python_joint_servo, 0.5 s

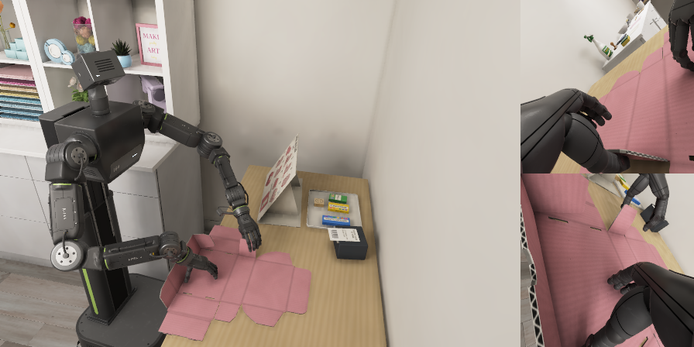R joints 18 37 -33 100 43 -59 -9, 497 -183 15, 1 -6 -100, 76 65 -3, 81, tips 13 -10 103, 18 89 104, 3 90 104, -11 90 102, -23 88 86. L joints 63 20 -90 68 55 -17 11, 625 -22 62, 27 -20 -94, -60 73 -33, 50, tips 13 -7 105, 18 -70 106, 4 -70 105, -11 -71 102, -23 -73 92. Torso joints 771. Base. Camera 945 -1017 979, -24 83 -50, 96 29 3
right.servo_j([0.312, 0.654, -0.583, 1.743, 0.750, -1.022, -0.165])
right.gripper.move(0.081)
right.move_thumb(0.013, -0.010, 0.103)
right.move_index(0.018, 0.089, 0.104)
right.move_middle(0.003, 0.090, 0.104)
right.move_ring(-0.011, 0.090, 0.102)
right.move_little(-0.023, 0.088, 0.086)
left.servo_j([1.104, 0.356, -1.576, 1.194, 0.961, -0.288, 0.196])
left.gripper.move(0.050)
left.move_thumb(0.013, -0.007, 0.105)
left.move_index(0.018, -0.070, 0.106)
left.move_middle(0.004, -0.070, 0.105)
left.move_ring(-0.011, -0.071, 0.102)
left.move_little(-0.023, -0.073, 0.092)
torso.move(0.771)
base.move(0.000, 0.000, 0.000)

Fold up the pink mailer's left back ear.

right.servo_j([0.324, 0.644, -0.594, 1.717, 0.753, -1.037, -0.173])
right.move_thumb(0.012, -0.010, 0.103)
right.move_index(0.017, 0.090, 0.104)
right.move_middle(0.004, 0.089, 0.105)
right.move_ring(-0.010, 0.089, 0.102)
right.move_little(-0.023, 0.087, 0.086)
left.servo_j([1.136, 0.026, -1.705, 0.780, 1.319, -0.298, -0.074])
left.gripper.move(0.047)
left.move_thumb(0.014, -0.011, 0.104)
left.move_index(0.018, -0.071, 0.106)
